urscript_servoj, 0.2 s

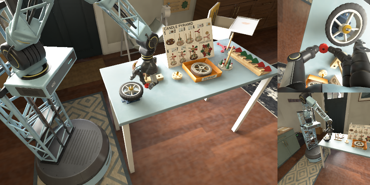R joints 23 40 42 117 -43 40 -91, 629 109 137, 0 0 -100, -76 65 0, 27, tips 0 -27 175, 30 105 172, 0 23 177, -30 94 176. Torso joints 544. Base. Camera 696 -635 803, -11 70 -70, 99 13 -3
servoj([0.3957, 0.7029, 0.7396, 2.0348, -0.7571, 0.6928, -1.5919])
rq_move(210)
set_thumb([0.000, -0.027, 0.175])
set_index([0.030, 0.105, 0.172])
set_middle([0.000, 0.023, 0.177])
set_ring([-0.030, 0.094, 0.176])
set_torso([0.544])
set_base([0.000, 0.000, 0.0000])

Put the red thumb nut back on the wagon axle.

servoj([0.4788, 0.6863, 0.8482, 2.0933, -0.8059, 0.7218, -1.8850])
rq_move(235)
set_thumb([0.000, -0.009, 0.168])
set_index([0.030, 0.108, 0.170])
set_middle([0.000, -0.004, 0.166])
set_base([0.000, 0.000, 0.0001])
